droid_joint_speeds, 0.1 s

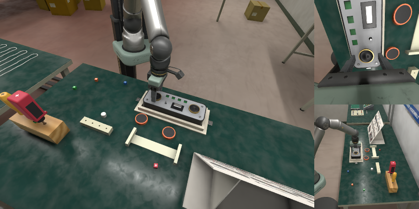R joints 18 30 5 101 -4 49 -48, 544 -121 77, 0 0 -100, 60 -80 0, 69. Torso joints 440. Base. Camera 933 -393 550, -53 38 -76, 52 85 6

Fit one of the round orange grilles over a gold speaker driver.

[-0.02, 0.29, 0.01, -0.70, -0.02, 0.41, -0.04, 0.37, 0.000, 0.000, 0.000, 0.00]
